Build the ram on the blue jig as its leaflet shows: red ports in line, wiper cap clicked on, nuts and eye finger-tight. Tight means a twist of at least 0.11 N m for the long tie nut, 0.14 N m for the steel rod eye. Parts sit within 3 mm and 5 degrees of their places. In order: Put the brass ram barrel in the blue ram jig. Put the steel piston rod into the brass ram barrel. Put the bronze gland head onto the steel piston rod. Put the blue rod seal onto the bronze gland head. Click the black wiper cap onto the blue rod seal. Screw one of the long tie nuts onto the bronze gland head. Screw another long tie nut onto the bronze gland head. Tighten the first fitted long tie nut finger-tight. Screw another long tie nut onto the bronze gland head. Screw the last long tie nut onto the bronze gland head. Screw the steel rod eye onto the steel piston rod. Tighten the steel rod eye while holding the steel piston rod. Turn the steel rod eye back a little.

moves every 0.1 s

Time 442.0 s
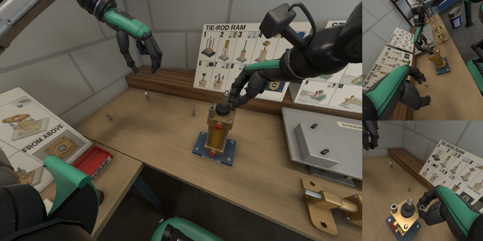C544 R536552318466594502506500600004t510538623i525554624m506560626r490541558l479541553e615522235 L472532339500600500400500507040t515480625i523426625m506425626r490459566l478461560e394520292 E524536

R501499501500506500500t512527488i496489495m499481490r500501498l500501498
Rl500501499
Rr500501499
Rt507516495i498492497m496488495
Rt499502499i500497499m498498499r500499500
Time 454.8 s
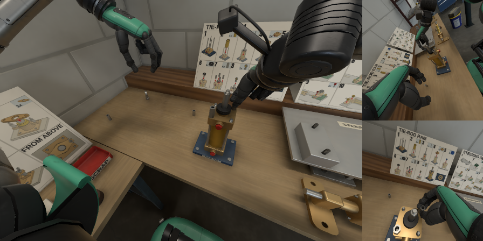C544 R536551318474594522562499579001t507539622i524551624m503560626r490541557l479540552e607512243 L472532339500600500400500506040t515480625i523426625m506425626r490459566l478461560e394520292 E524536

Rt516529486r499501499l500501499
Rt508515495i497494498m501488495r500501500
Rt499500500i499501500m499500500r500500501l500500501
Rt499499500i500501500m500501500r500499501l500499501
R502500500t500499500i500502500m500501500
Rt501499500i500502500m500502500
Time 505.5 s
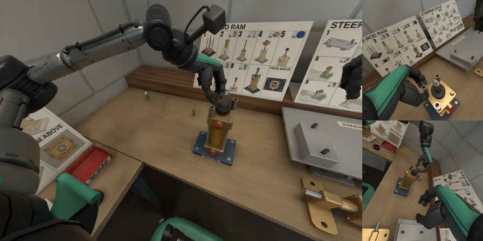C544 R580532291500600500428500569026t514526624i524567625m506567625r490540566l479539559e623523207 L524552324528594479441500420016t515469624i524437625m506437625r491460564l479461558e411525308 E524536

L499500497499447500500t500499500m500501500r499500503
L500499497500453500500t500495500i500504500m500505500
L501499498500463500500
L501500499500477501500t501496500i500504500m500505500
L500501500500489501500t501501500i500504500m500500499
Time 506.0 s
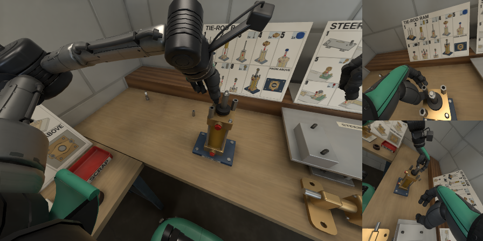C544 R580532292500600500428500569026t514526624i524567625m506567625r490540566l479539559e623523207 L524552324536593501500500400010t513466624i524441625m506441626r490460566l479461560e422520313 E524536

L500501501500506501500i500505500m500500499
L500501501500523501500t503490497i499503499m500506498r500500499e480507492
L500501502500538501500t504478492i497508496m499512495r500500497l501499498
L500501503500548501500t505468486i497513494m499516493l501500497
L501500503500552501500t505466484i497516493m499517491r500500497l501500497
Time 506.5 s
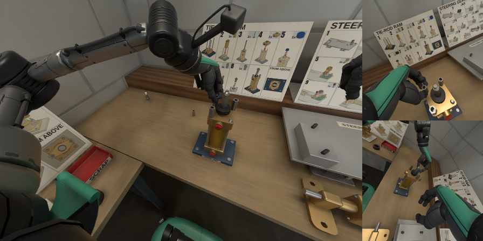C544 R580532291500600500428500569026t514526624i524567625m506567625r490540566l479539559e623523207 L524552324529594482447500415006t514463624i524442625m506442625r490460563l479461557e413524309 E524536

L502500503500552500500t505468484r500500497l501500497
L503500503500552499500m499518491r500500497e509510506
L503500503500554499500m499518490r500500497l500500498
L504500502500555500500r500499497l500500498
L505499500500557500500t508471486m496520489l500499498
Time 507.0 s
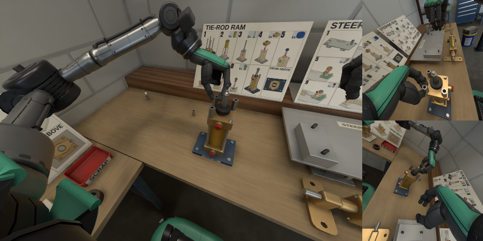C544 R580532291500600500428500569026t514526624i524567625m506567625r490540566l479539559e623523207 L524552325502594465400499493003t509460622i525443625m509441626r490460559l479461554e420529313 E524536

L505499499500558499500t511473487r500499498l500499498e559504519
L504499499500549499500e553499513
L503499499501536500500t510477490i496513494m502514492r500499499
L502499498501520500500t503492497i498506498m501496502
Lt499502500i500501499m500490504r500500501l500500501
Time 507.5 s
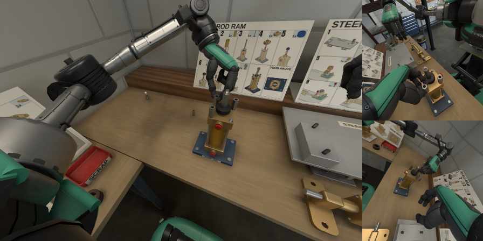C545 R580532291500600500428500569026t514526624i524567625m506567625r490540566l479539559e623523206 L524551325482594470416501554000t510460622i525440626m505453621r490459557l478460552e443530318 E524536

L500499498500490501500t498502500i500501499m499489504r500501501
L498499498500473501500t499502500i500500499m499489504
L496500499500456501500t500502500i500499500m499493503
L495500500500446500500t501503500i500497500m499496501e440495483
L495500499500443500500t501503500e443490479
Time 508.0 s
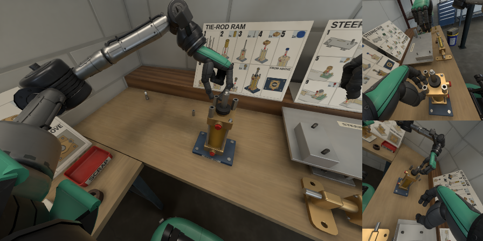C544 R580532291500600500428500569026t514526624i524567625m506567625r490540566l479539559e623523207 L524552325501594465400499494011t508465622i525439625m503440625r490460558l478460553e426530315 E524536

L495499497500443499500e452489478
L497500496500445499500t502502500m501499500r500500502l500500502e465487481
L498499496500447499500t504502501i499499500m502499500r500500504e479487487
L498499497500448500500t505502501m502499500r500501503e494486495
L499500497500447500500t504502501m502499500r500500502l500500502
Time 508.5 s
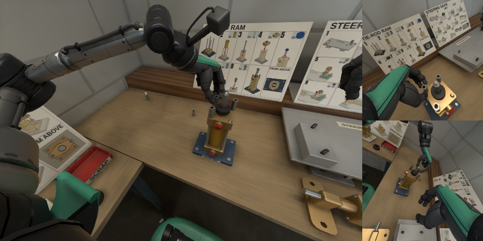C544 R580532292500600500428500569026t514526624i524567625m506567625r490540566l479539559e623523207 L523552324529594481447499415015t513468623i524437625m505438625r490460562l478460555e411524308 E524536

L500499497500448500500t503500501i499502500m501503500r500500505l501501505
L500499497500457500500t501498501i500503501m501504500
L501499498501468500500t501497501m500505500
L501500499500482501500t502496500i500504500m500505500e519491507
L500500500500495501500t502501500i500506500m500500499
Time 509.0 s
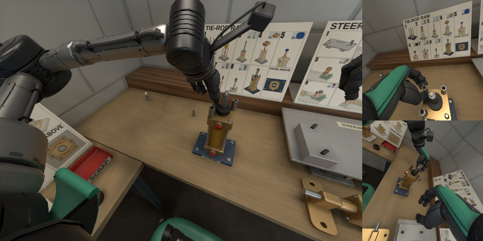C544 R580532292500600500428500569026t514526624i524567625m506567625r490540566l479539559e623523207 L524552324535593501501500400010t513466624i524441626m506442626r490460566l479461560e422518312 E524536

L500500501500514501500i500506500m500499499
L500501501500530501500t502492498i499503499m500505498r500500499
L500501502500543501500t503479493i497508496m499512496r500500497l500500498
L500500503500550500500t504468486i496515493m499516493e475513488
L501500503500553500500t505467484i497517492m499518491r500500497l501500497
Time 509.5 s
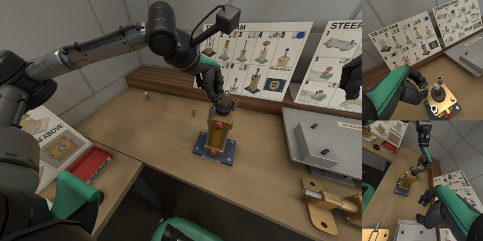C544 R580532291500600500428500569026t514526624i524567625m506567625r490540566l479539559e623523207 L524552324527594479441499419006t514463624i523442626m506442626r490460564l479461558e413523308 E524536

L502500503501553499500i497518491m499519490r500500497
L503500503501553499500t505469485i496518492r500500497l501499497
L503499502500555500500i495517493r500500497e532519518
L504499500500557500500r500500497l500500498
L504499499500559500500i497519492r500500497l500500498
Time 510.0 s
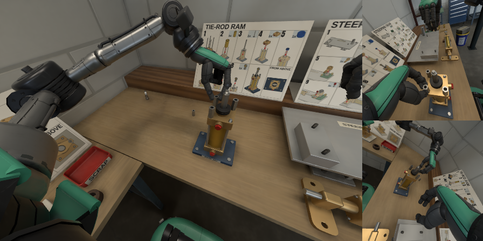C545 R580532291500600500428500569026t514526624i524567625m506567625r490540566l479539559e623523206 L524552325499594466400500502006t516464624i523442626m509443626r491460559l479460554e423530313 E524536

L503499497500555500500t502480492i499512495m497511494r500500499l500500499
L502498496500545500500t497496498i499502499m499501499r500500501l500500501
L500498496500530501500t496499499i498500500m501497501e536496505
L499498497500515501500t496499500i499499500m501495502e518495502
Lt498500499i499499499m502494501
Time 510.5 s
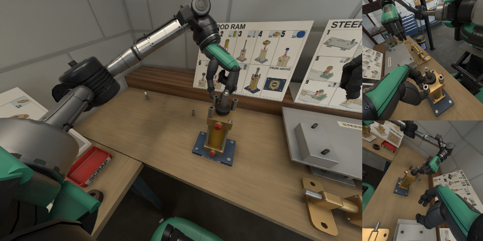C545 R580532291500600500428500569026t514526624i524567625m506567625r490540566l479539559e623523206 L525551325482594471416501555009t514465624i524439626m507445624r491460560l479460554e444531318 E524536

Lt500502499i499499499m502493501
L497499497500501501500t500504500i499497500m501490502r500500502l500500502
Lt501503501i500498500m500490503l500500503
Li500499500m498497501r500500502
Li500501500m498501500r500500502l500500502
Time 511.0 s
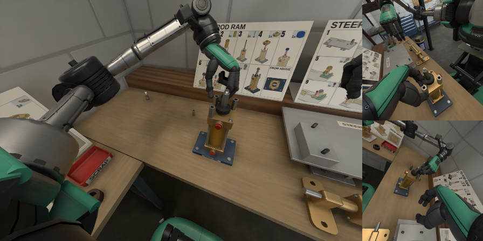C544 R580532291500600500428500569026t514526624i524567625m506567625r490540566l479539559e623523207 L524551325481594471417500556018t515469624i523437626m507435626r491460562l479460557e444531319 E524536

Ll500500502
L500500501m500502499r499500502
L500500501m500501499r499500502
hold
Lr500499502l501501501
hold
L500500500500499500500
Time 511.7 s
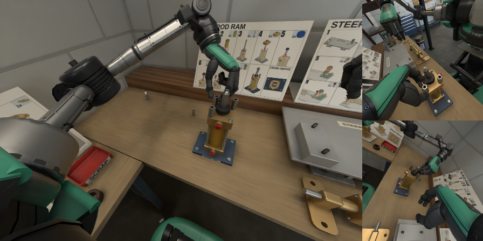C544 R580532291500600500428500569026t514526624i524567625m506567625r490540566l479539559e623523207 L524551325481594471417500556017t515469624i523437626m506437625r490460566l479461560e444531319 E524536

L499500499500490500500
L498500499500479500500
L496500499500469500500
L496500500500462500500i501499500e455499490
L497500499500459499500e452496486
